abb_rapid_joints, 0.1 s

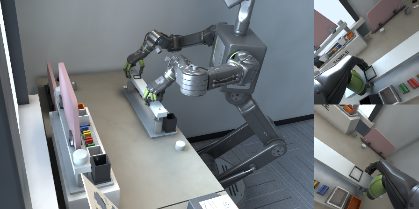R joints 54 35 -51 115 43 -87 39, 492 -107 137, 0 0 -100, 94 34 0, 42, tips 15 18 124, 23 75 126, 6 75 125, -10 43 56, -22 42 51. L joints 98 42 -106 135 52 -93 114, 398 151 135, -1 0 -100, -94 -33 1, 42, tips 15 -17 124, 23 -74 125, 6 -74 125, -10 -43 56, -22 -42 51. Torso joints 357. Base. Camera 508 1351 879, -9 -84 -53, -99 4 10
T_ROB_R: MoveAbsJ [53.5,35.4,-50.7,114.7,43.1,-87.0,39.1], vmax, fine, tool0;
T_ROB_R: g_MoveTo 41.8;
T_ROB_R: Set_thumb [15.2,18.4,124.4];
T_ROB_R: Set_index [23.3,75.2,125.6];
T_ROB_R: Set_middle [6.1,75.3,125.3];
T_ROB_R: Set_ring [-10.0,42.9,55.9];
T_ROB_R: Set_little [-22.1,42.2,50.8];
T_ROB_L: MoveAbsJ [97.7,42.1,-106.3,135.1,52.4,-93.2,114.5], vmax, fine, tool0;
T_ROB_L: g_MoveTo 41.8;
T_ROB_L: Set_thumb [15.3,-17.3,124.4];
T_ROB_L: Set_index [23.3,-74.2,125.5];
T_ROB_L: Set_middle [6.3,-74.1,125.4];
T_ROB_L: Set_ring [-10.1,-42.5,56.1];
T_ROB_L: Set_little [-22.0,-42.0,51.0];
Set_torso [357.4];
Set_base [0.0,0.0,0.0];

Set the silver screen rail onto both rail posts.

T_ROB_R: MoveAbsJ [53.6,35.3,-50.8,114.6,43.0,-87.2,39.1], vmax, fine, tool0;
T_ROB_R: g_MoveTo 26.8;
T_ROB_R: Set_thumb [18.1,54.2,113.2];
T_ROB_R: Set_index [21.5,56.4,121.4];
T_ROB_R: Set_middle [6.0,57.5,120.1];
T_ROB_R: Set_ring [-10.2,43.2,55.8];
T_ROB_R: Set_little [-21.7,42.2,50.7];
T_ROB_L: MoveAbsJ [97.4,42.3,-106.5,135.3,52.0,-93.1,114.6], vmax, fine, tool0;
T_ROB_L: g_MoveTo 27.3;
T_ROB_L: Set_thumb [18.3,-52.5,113.3];
T_ROB_L: Set_index [21.5,-55.6,121.2];
T_ROB_L: Set_middle [5.5,-55.6,119.2];
T_ROB_L: Set_ring [-10.2,-42.7,56.0];
T_ROB_L: Set_little [-21.5,-41.6,51.3];
Set_base [0.2,0.0,0.0];
